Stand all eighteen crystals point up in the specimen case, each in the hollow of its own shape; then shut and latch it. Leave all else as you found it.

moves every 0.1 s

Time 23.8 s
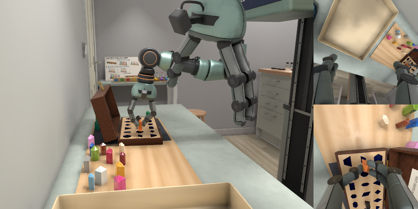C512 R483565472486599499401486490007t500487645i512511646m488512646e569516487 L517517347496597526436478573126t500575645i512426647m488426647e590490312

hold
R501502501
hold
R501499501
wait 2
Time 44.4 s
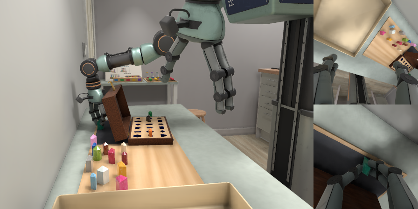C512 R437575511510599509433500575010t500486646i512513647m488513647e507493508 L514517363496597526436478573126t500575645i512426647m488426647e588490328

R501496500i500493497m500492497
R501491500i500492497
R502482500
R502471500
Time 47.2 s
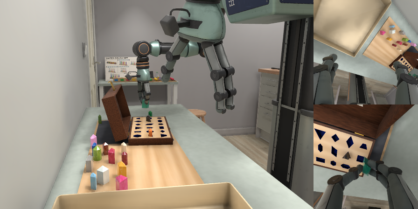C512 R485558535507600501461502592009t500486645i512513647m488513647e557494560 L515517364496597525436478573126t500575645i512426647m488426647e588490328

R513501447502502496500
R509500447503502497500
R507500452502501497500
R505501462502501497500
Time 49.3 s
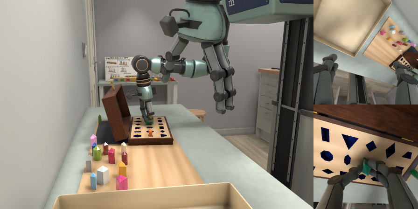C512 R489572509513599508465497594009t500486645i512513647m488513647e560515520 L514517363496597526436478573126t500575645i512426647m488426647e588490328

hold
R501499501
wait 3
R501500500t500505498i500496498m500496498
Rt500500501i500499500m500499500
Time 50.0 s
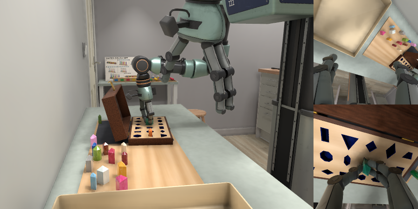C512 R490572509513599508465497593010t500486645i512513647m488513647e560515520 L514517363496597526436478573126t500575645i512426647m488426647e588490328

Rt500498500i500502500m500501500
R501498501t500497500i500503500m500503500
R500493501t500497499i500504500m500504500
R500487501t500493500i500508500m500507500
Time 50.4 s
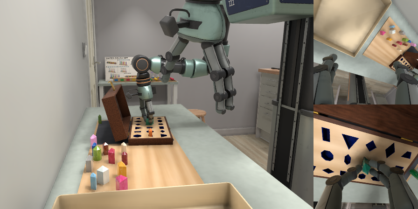C512 R489571509513599508465497593017t500482646i512516647m488517647e560515520 L514517363496597526436478573126t500575645i512426647m488426647e588490328

R499476502499500501500t500494500
R496467504498499501500
R489461510497498504500i500502500
R482458515496497506500
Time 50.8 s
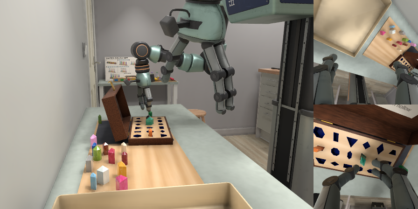C512 R486556511508600505463499593028t500477646i512522647m488522647e557513527 L514517363496597526436477573126t500575645i512426647m488426647e588490328

R477456518495497506500
R474456518495496506500
R470457517496496505500
R467460516496496505500
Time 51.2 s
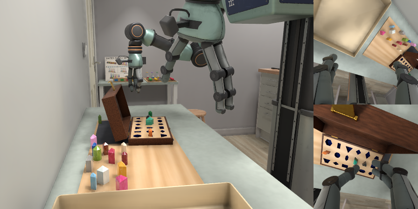C512 R474538518500600499458501591028t500477646i512522647m488522647e547504543 L514517364496597526436478573126t500575645i512426647m488426647e588490328

R462466516496496504500
R458476515497496503500
R453488513498496502500
R449499512498495502500
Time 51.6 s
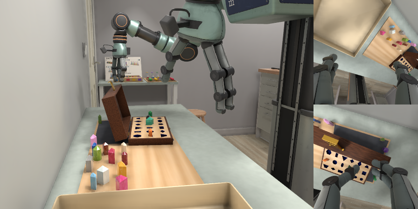C512 R454530524497600494452504588028t500477646i512522647m488522647e532498545 L514517364495597526436478573126t500575645i512426647m488426647e588490328

R451510511498495503500
R455520511499496503500
R463532512500496503500
R470540512500495504500
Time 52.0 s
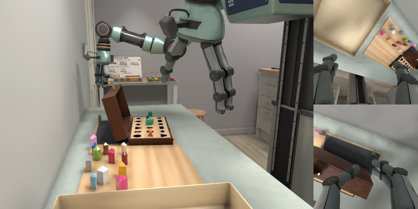C512 R436540529494599491446504584028t500477646i512522647m488522647e519495536 L514517363496597526436478573126t500575645i512426647m488426647e588490328

R477548512500494504500
R484550510501494504500
R491548509501495504500
R497541506501496503500
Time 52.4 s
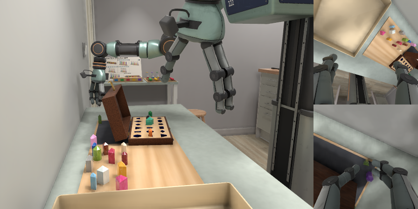C512 R429560533491599491440502580028t500477646i512522647m488522647e514493531 L514517364496597526436478573126t500575645i512426647m488426647e588490328

R501530504501498502500
R503518501
R503508501
hold
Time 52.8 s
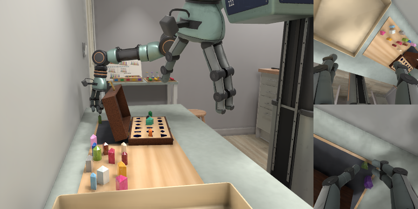C512 R429567534490599491439501579028t500477646i512522647m488522647e513494529 L514517364496597526436478573126t500575645i512426647m488426647e588490328

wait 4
R501498500
hold
hold
hold
R503502500500500501500
R505507500
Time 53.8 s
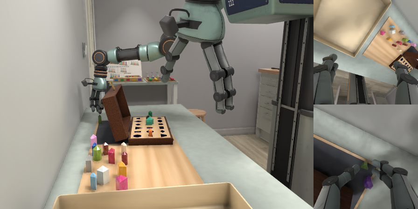C512 R430568534489599491439500579028t500477646i512522647m488522647e514494529 L514517364496597526436478573126t500575645i512426647m488426647e588490328

R507514501
R507517501
R507516500
R505511500
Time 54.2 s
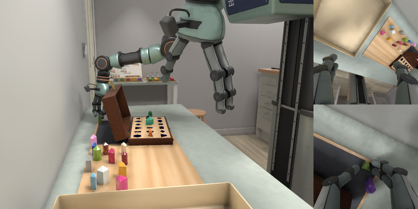C512 R432574534489599491439500579028t500477646i512522647m488522647e515495528 L514517364496597526436478573126t500575645i512426647m488426647e588490328

hold
R502500500
hold
hold
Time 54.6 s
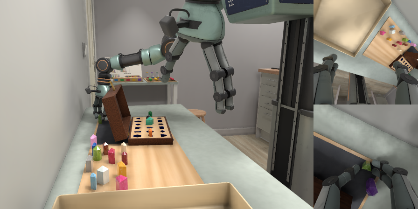C512 R432576534489599491439500579028t500477646i512522647m488522647e515495528 L514517364496597526436478573126t500575645i512426647m488426647e588490328

Rt500505500i500495500m500495500
Rt500506500i500494500m500494500
Rt500506500i500494500m500494500
Rt500506500i500494500m500494500
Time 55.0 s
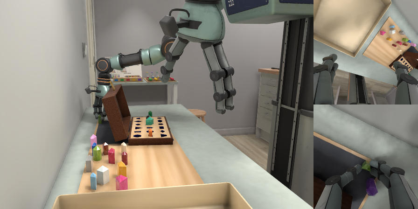C512 R432576534489599491439500579018t500482646i512517647m488517647e515495528 L514517364496597526436478573126t500575645i512426647m488426647e588490328

Rt500501500i500494500m500494500
Rt500503499i500497499m500498499
Rt500507497i500495498m500496498
Rt500512495i500494497m500494497
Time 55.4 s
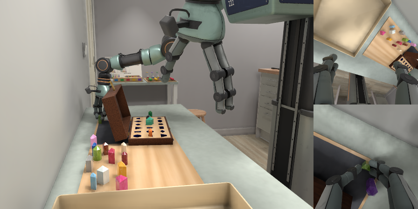C512 R433576534489599491439500579015t500483646i512515647m488515647e515495528 L514517364496597526436478573126t500575645i512426647m488426647e588490328

Ri500493497m500493497
R499494500t500511496i500491497m500492497
R497488500
R494477501
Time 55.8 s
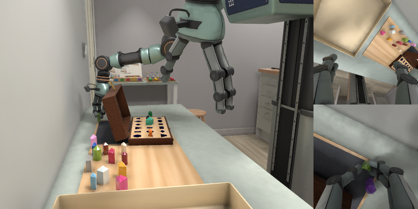C512 R432573534489599491439500579014t500484645i512515647m488514647e515495528 L514517364496597526436478573126t500575645i512426647m488426647e588490328

R493471501
R495478501
R499491500
hold
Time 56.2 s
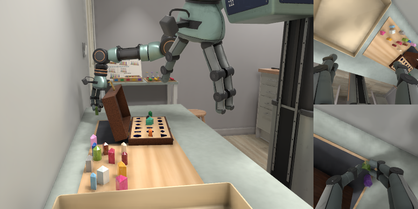C512 R429565534489599491439500579014t500484645i512515647m488514647e514494530 L514517364496597526436478573126t500575645i512426647m488426647e588490328

hold
R499488504
R497478510
R500478520499501499500
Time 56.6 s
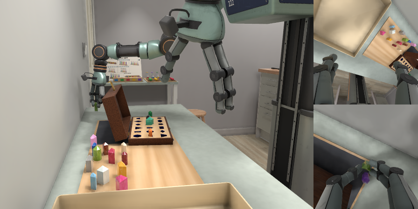C512 R428560537489599491439500579014t500484645i512515647m488514647e514493531 L514517363496597526436478573126t500575645i512426647m488426647e588490328

R506486528499502498500
R514493536499503498500
R521497540499504498500
R529499534499505499500
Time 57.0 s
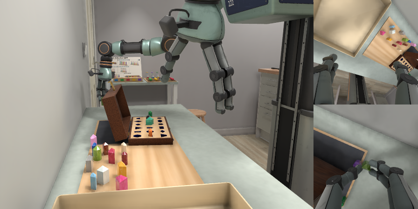C512 R433558550491599490442503582014t500484645i512515647m488514647e516490540 L514517364496597526436478573126t500575645i512426647m488426647e588490328

R537499524500505500500
R544499512501505501500
R550498502501506501500
R552499489501506501500
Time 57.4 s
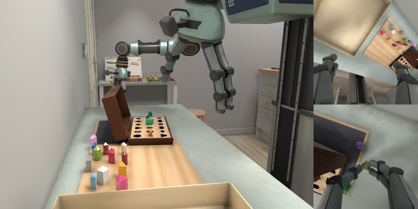C512 R454557556489599493450501587013t500484645i512515647m488514647e536492555 L514517364496597526436478573126t500575645i512426647m488426647e588490328

R548499479501505501500
R544499468500505501500
R537499463499505501500
R531502463
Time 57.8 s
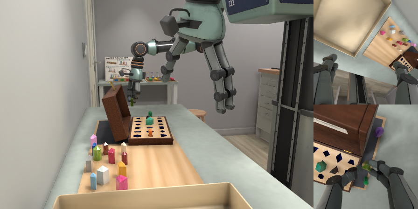C512 R471558543487599494456500590013t500484645i512515647m488514647e554488565 L514517364496597526436478573126t500575645i512426647m488426647e588490328

R523506467500502500500
R515513474500502500500
R510518482
R506517491
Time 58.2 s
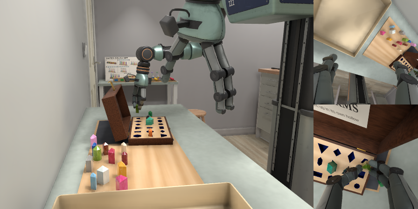C512 R477564533487599494458500591013t500484645i512515647m488514647e560495559 L514517363496597526436478573126t500575645i512426647m488426647e588490328

R503513496
R501507499
hold
hold
R501499500i500490496m500493498
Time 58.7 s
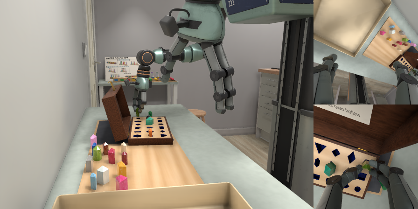C512 R477567532487599494458500591013t500484645i512515647m488514647e561498556 L514517364496597526436478573126t500575645i512426647m488426647e588490328

hold
R502502501501497501500
R502504501502494502500
R502506501502495502500
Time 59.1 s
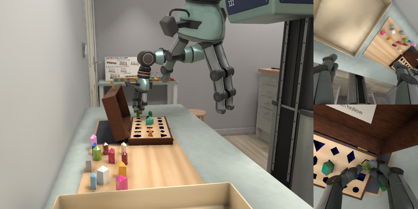C512 R477568533486599495453497588013t500484645i512515647m488514647e562498555 L514517364496597526436478573126t500575645i512426647m488426647e588490328

R501506500
R501506500500499500500
R501506500
R501507500
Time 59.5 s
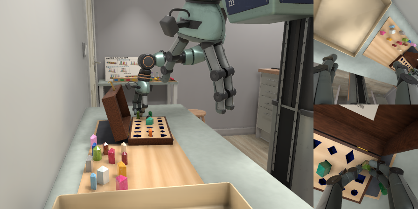C512 R478571532486599495452497588013t500484645i512515647m488514647e562500553 L514517364496597526436478573126t500575645i512426647m488426647e588490328

R501506500
R501503500
hold
hold
R501500500t500507497i500493497m500495498
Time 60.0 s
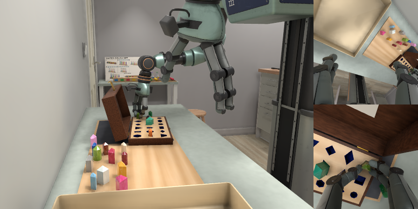C512 R478573532486599495452497588013t500484645i512515647m488514647e563501552 L514517364496597526436478573126t500575645i512426647m488426647e588490328

Rt500503499i500498499m500498499
Rt500499500i500501500m500501500
R501498501t500498500i500502500m500502500
R503495505500502499500t500497500i500503500m500503500
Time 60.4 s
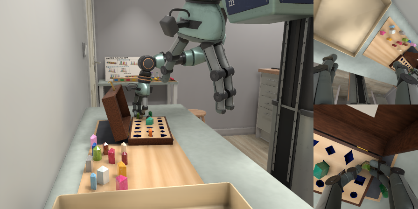C512 R478572533486599495452497588018t500482646i512517647m488516647e563501552 L514517363496597526436478573126t500575645i512426647m488426647e588490328

R506492510500503498500t500496500i500504500m500504500
R512490521501506496500t500491500i500509500m500510500
R518490531501509494500
R521492536501511493500
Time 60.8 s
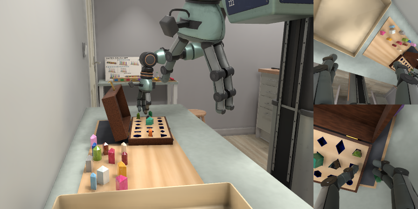C512 R483569543492600498462499592034t500474646i512525647m488525647e563493561 L514517363496597526436478573126t500575645i512426647m488426647e588490328

R521494536501511492500
R516496526501508494500
R510497516501505497500
R505498507501503498500
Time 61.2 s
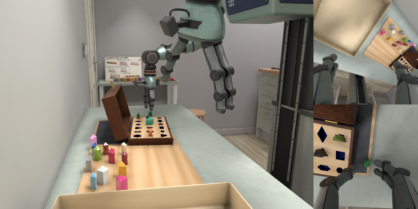C512 R489568553499600500472500596037t500473646i512527647m488526647e562482570 L514517364496597526436478573126t500575645i512426647m488426647e588490328

hold
hold
hold
R502503500t500505500i500494500m500494500
R502507500
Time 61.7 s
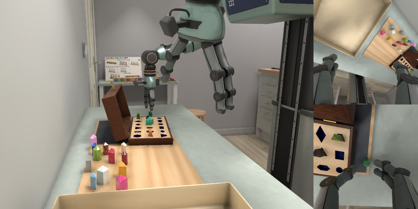C512 R489568553500600500473500596037t500473646i512526647m488526647e562483570 L514517364496597526436478573126t500575645i512426647m488426647e588490328

R502513499t500505500i500494500m500494500
R502517499t500503499i500497499m500497499
R501515499t500507498i500495498m500495498
R501509500t500501500i500499500m500499500
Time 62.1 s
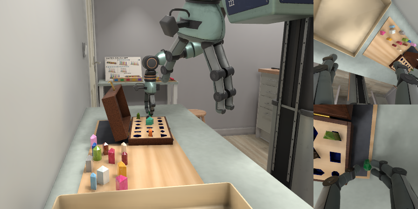C512 R490574552500600500473500596022t500480645i512519646m488519646e563489565 L514517364496597526436478573126t500575645i512426647m488426647e588490328

R501504501
R501501500
hold
hold
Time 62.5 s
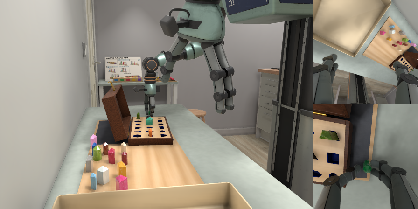C512 R490576553500600500472500596023t500480645i512520647m488519647e564490564 L514517364496597526436478573126t500575645i512426647m488426647e588490328

Rt500504500i500495500m500496500
Rt500505500m500495500
Ri500494500m500495500
Rt500505500i500494500m500495500
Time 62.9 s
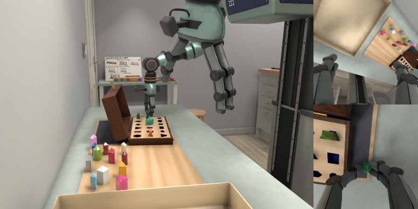C512 R490576553500600500472500596014t500484645i512514647m488515647e564490564 L514517364496597526436478573126t500575645i512426647m488426647e588490328

Rt500505500i500494500m500495500
Rt500501500i500499500m500499500
Rt500504498i500496498m500497498
Rt500508496i500494497m500494497
R501498500t500510495i500492496m500492496
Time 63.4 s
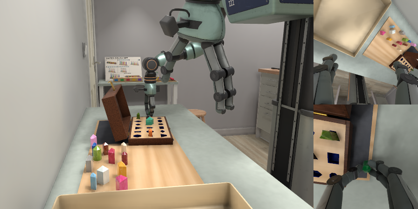C512 R490576553500600500472500596011t500485645i512513647m488513647e564490564 L514517364496597526436478573126t500575645i512426647m488426647e588490328

R500492500500499500500m500493497
R500486499i500492497m500492498
R502479496500499500500t500509497m500493498
R504476491500498500500
